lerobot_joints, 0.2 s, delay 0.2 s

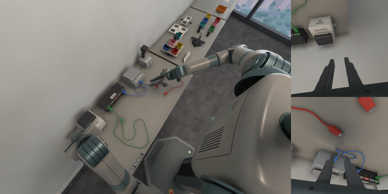R joints 6 61 -45 115 18 -36 40, 521 -328 74, 63 26 -73, -38 93 0, 30. L joints 17 9 -4 137 6 -108 10, 588 251 311, 70 0 -71, -1 100 0, 30. Torso joints 874. Base. Camera 265 214 935, 23 -42 -88, -83 -55 4
{"right_j1.pos": 6.2, "right_j2.pos": 60.8, "right_j3.pos": -45.5, "right_j4.pos": 114.9, "right_j5.pos": 17.7, "right_j6.pos": -35.8, "right_j7.pos": 40.5, "right_grip.pos": 23, "left_j1.pos": 16.9, "left_j2.pos": 8.9, "left_j3.pos": -4.0, "left_j4.pos": 137.0, "left_j5.pos": 6.1, "left_j6.pos": -108.2, "left_j7.pos": 10.0, "left_grip.pos": 23, "t1.pos": 873.5, "forward.pos": 0.0, "left.pos": 0.0, "turn_left.pos": 0.0}

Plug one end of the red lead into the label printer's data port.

{"right_j1.pos": 17.7, "right_j2.pos": 72.5, "right_j3.pos": -65.5, "right_j4.pos": 111.8, "right_j5.pos": 37.1, "right_j6.pos": -14.1, "right_j7.pos": 17.0, "right_grip.pos": 23, "left_j1.pos": 16.9, "left_j2.pos": 8.9, "left_j3.pos": -4.0, "left_j4.pos": 136.9, "left_j5.pos": 6.1, "left_j6.pos": -108.2, "left_j7.pos": 10.0, "left_grip.pos": 23, "t1.pos": 873.5, "forward.pos": 0.2, "left.pos": 0.0, "turn_left.pos": 0.0}
